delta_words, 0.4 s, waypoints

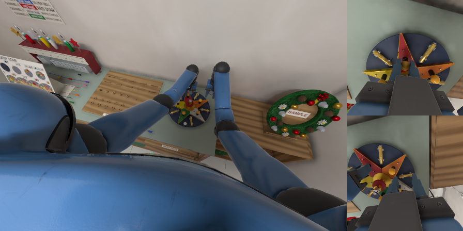R 246 671 491, 0 100 -1, 96 0 -26, 37. L 112 746 560, 1 100 -1, 97 -1 -25, 23. Base. Camera 811, 0 89 45, 100 0 0

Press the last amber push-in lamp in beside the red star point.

R left 6 up 32 near 16 tipaway 3 L up 30 near 5 tipaway 0 open 15 B500500500
